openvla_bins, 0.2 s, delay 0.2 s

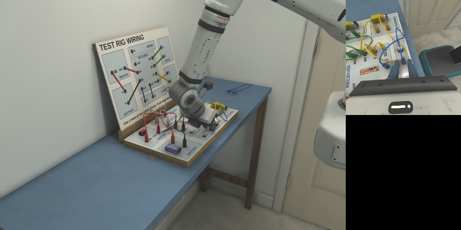R 131 40 1043, 44 46 77, 75 28 -60, 22. Base. Camera 1346, 0 -90 -43

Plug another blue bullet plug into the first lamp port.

116 115 108 128 128 128 52 128 128 128
